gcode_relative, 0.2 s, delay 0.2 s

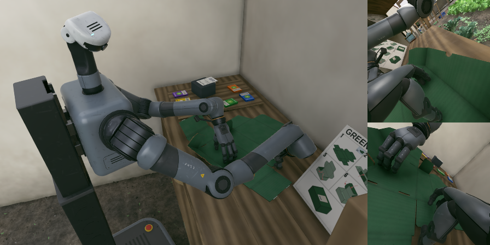R 644 -273 830, 4 14 -99, 30 94 15, 33, tips 18 12 111, 27 80 112, 6 44 75, -13 40 67. L 488 -122 839, 0 -1 -100, 17 99 -1, 76, tips 18 0 124, 28 -92 125, 6 -93 124, -17 -93 121. Base. Camera -70 -776 1613, 41 71 -57, 84 -53 -6

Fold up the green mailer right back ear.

T1 G91 G1 X-18.4 Y-0.4 Z24.4 A1.1 B-0.4 C-4.7 S32.3
T1 M100 (thumb) -3.1 -2.4 -0.2
T2 G91 G1 X24.5 Y16.7 Z33.7 A-0.2 B-0.9 C7.7 S43.1
T2 M100 (thumb) 0.3 -7.1 0.0
T2 M100 (index) -0.8 7.2 0.0
T2 M100 (middle) 0.0 1.8 0.1
T2 M100 (ring) -0.2 0.9 0.0
M100 (base) 0.1 0.0 0.0
